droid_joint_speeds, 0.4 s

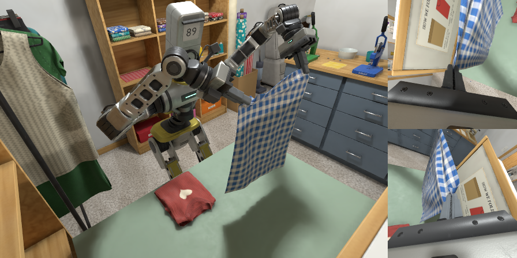R joints 112 41 -66 79 -71 74 -60, 533 -122 1247, 49 67 -55, 74 1 67, 2. L joints 151 37 -119 81 -56 66 -57, 529 168 1249, 64 -31 -71, -75 -1 -67, 2. Torso joints 323. Base. Camera 871 -527 1523, -68 47 -57, 60 79 -7

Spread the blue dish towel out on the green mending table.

[0.00, 0.00, 0.00, 0.00, 0.00, 0.00, 0.00, 1.00, 0.00, 0.00, 0.00, 0.00, 0.00, 0.00, 0.00, 1.00, 0.000, 0.000, 0.000, 0.000]
